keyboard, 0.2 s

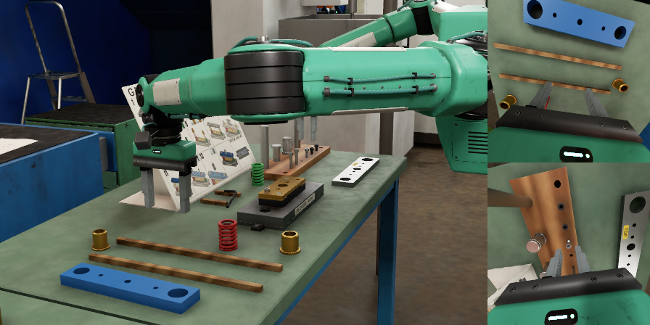R 173 429 1846, -1 100 1, 90 1 -43, 26. L -155 392 1159, -1 100 0, -90 -1 43, 68. Base. Camera 513, -1 26 96, 100 3 0

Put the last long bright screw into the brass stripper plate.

R> f3
